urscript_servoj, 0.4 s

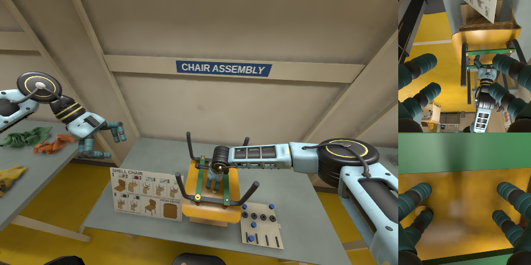R joints 82 21 -113 94 -108 58 -96, 452 -27 1009, 14 10 -98, 99 -5 14, 68, tips 19 -42 127, 19 42 127, -19 42 128, -19 -47 127. L joints 80 85 -67 111 -60 94 20, 385 307 1282, -7 -45 -89, 99 -16 0, 54, tips 19 35 117, 19 -35 118, -19 -35 118, -19 35 118. Torso joints 919. Base. Camera 134 9 1623, 72 6 -69, 8 -100 0
servoj([1.4337, 0.3675, -1.9776, 1.6491, -1.8911, 1.0060, -1.6783]) # right
rq_move(99) # right
set_thumb([0.019, -0.042, 0.127]) # right
set_index([0.019, 0.042, 0.127]) # right
set_middle([-0.019, 0.042, 0.128]) # right
set_ring([-0.019, -0.047, 0.127]) # right
servoj([1.4015, 1.4902, -1.1705, 1.9330, -1.0485, 1.6375, 0.3552]) # left
rq_move(133) # left
set_thumb([0.019, 0.035, 0.117]) # left
set_index([0.019, -0.035, 0.118]) # left
set_middle([-0.019, -0.035, 0.118]) # left
set_ring([-0.019, 0.035, 0.118]) # left
set_torso([0.919])
set_base([0.000, 0.000, 0.0000])

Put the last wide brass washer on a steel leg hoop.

servoj([1.4450, 0.3662, -1.9922, 1.6398, -1.9800, 0.9854, -1.6356]) # right
set_index([0.019, 0.042, 0.128]) # right
set_ring([-0.019, -0.036, 0.128]) # right
servoj([1.4018, 1.4853, -1.1706, 1.9285, -1.0499, 1.6390, 0.3559]) # left
set_thumb([0.019, 0.034, 0.117]) # left
set_ring([-0.019, 0.036, 0.117]) # left
set_base([0.000, 0.000, -0.0002])
